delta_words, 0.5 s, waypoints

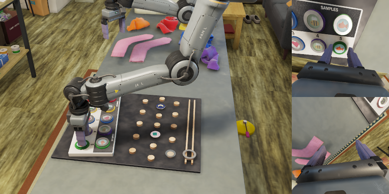R -157 622 1484, 0 100 0, -69 0 -73, 94. L -237 798 925, 0 100 0, -7 0 -100, 47. Base. Camera 859, 0 56 83, 100 1 0

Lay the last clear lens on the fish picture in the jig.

R right 1 L right 190 up 11 near 26 cw 24 B500500500
